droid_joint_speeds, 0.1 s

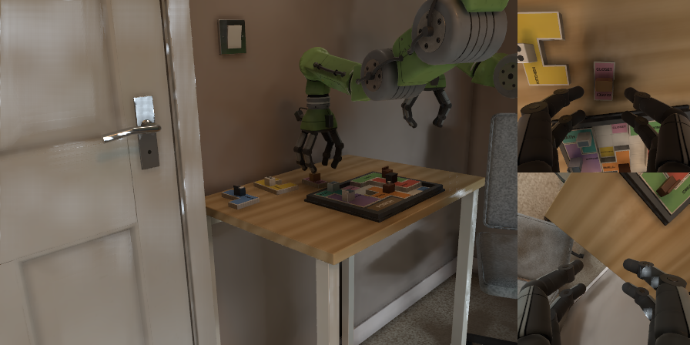R joints 16 -18 62 74 105 165 45, 446 -302 940, 0 0 -100, 72 69 0, 52, tips 19 -34 147, 18 34 146, -18 34 147, -18 -34 147. L joints -21 18 35 45 138 122 -120, 565 14 860, 0 0 -100, -15 -99 0, 52, tips 18 34 146, 18 -34 146, -18 -33 146, -18 34 146. Torso joints 749. Base. Camera -219 892 1162, 73 -63 -26, -66 -75 -5

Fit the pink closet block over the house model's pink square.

[0.00, 0.01, 0.00, -0.01, 0.00, 0.00, 0.00, 0.59, 0.000, 0.000, 0.000, 0.000, 0.000, 0.000, 0.000, 0.000, 0.000, 0.000, 0.000, 0.000, 0.00, 0.07, -0.21, -0.03, 0.15, -0.26, 0.15, 0.61, 0.000, -0.022, 0.002, 0.000, 0.031, 0.001, 0.000, 0.020, -0.001, 0.000, -0.025, -0.001, -0.001, 0.000, 0.000, 0.00]
